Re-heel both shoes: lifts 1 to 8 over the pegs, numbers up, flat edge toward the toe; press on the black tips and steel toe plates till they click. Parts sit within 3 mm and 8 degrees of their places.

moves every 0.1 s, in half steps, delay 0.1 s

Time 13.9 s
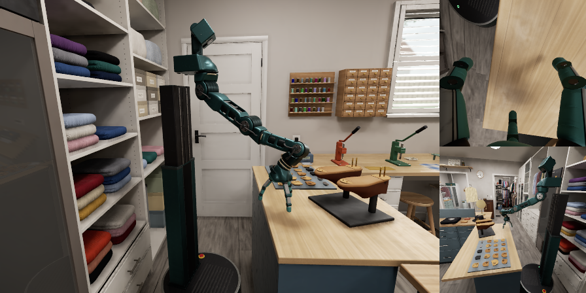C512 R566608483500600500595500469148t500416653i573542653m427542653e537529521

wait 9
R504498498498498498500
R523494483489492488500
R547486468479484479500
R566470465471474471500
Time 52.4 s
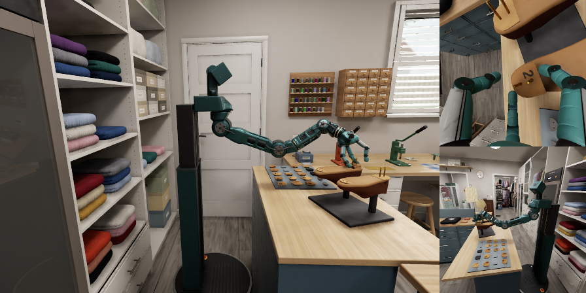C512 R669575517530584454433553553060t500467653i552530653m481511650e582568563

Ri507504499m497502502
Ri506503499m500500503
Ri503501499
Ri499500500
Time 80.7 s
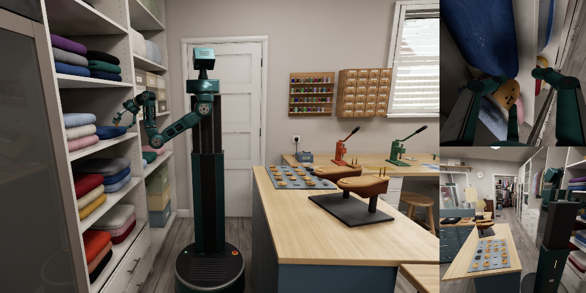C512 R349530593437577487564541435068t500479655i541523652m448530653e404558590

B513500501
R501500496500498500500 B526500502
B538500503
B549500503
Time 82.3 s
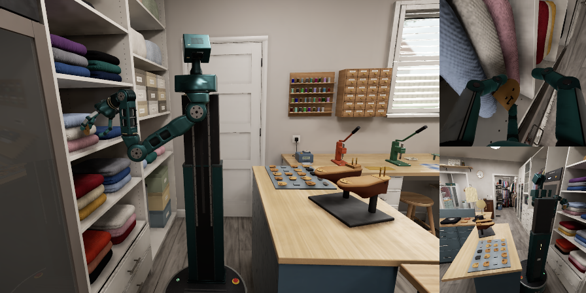C512 R346529522437577486565541436068t500479655i541523652m448530653e401558520

hold
B502500498
B504500498
B506500499
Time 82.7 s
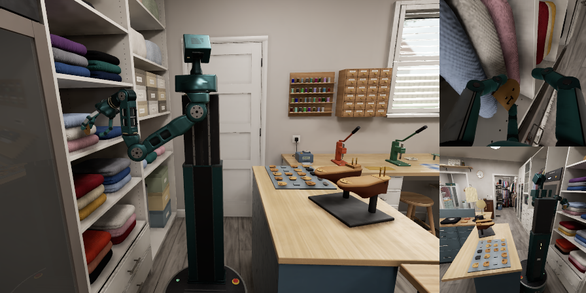C512 R346529522437577486565541435068t500479655i541523652m448530653e401558520

B506500499
B507500500
B507500500
B508500500
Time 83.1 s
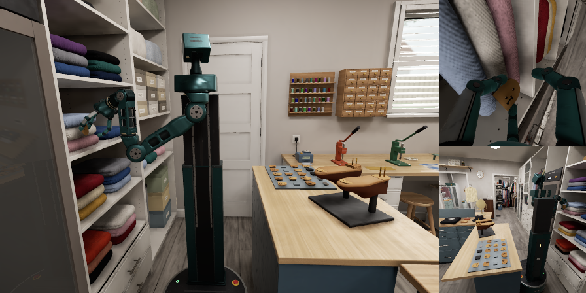C512 R346529519437577486564541435068t500479655i541523652m448530653e400558517

B509500500
B510500501
B510500501
B510500501
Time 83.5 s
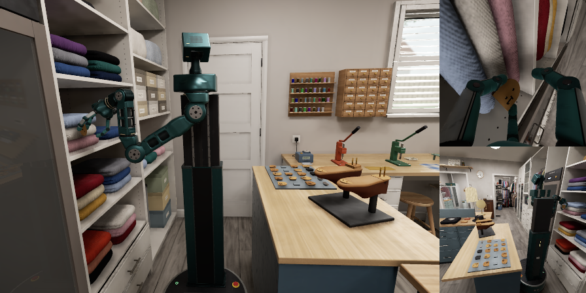C512 R345529516437577486564541435068t500479655i541523652m448530653e400558514

B511500500
B511500500
B511500500
B511500500
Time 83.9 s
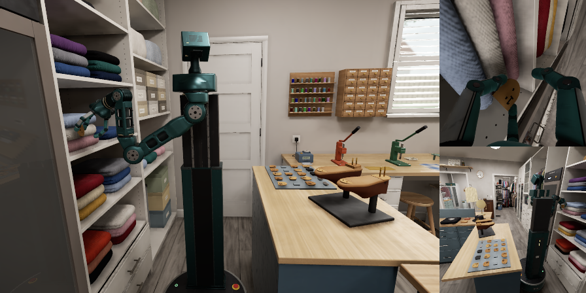C512 R345529511437577486565541435068t500479655i541523652m448530653e400558509

B511500500
B511500500
B510500500
B510500500
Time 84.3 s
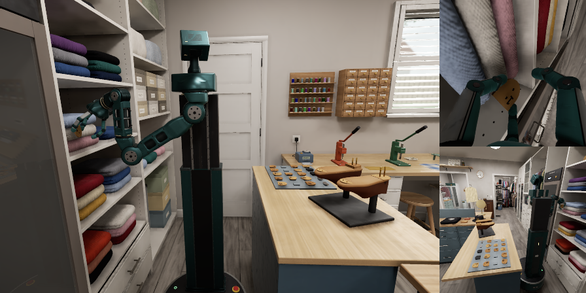C512 R345529506437577486565541435068t500479655i541523652m448530653e400558505

B509500500
B509500500
B508500500
B508500500
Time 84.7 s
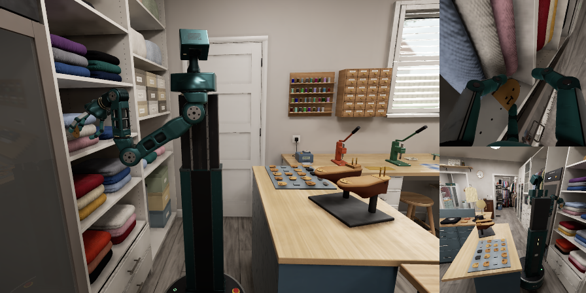C512 R345529502437577486565541435068t500479655i541523652m448530653e400558501

B507500500
B506500500
B504500500
B503500499
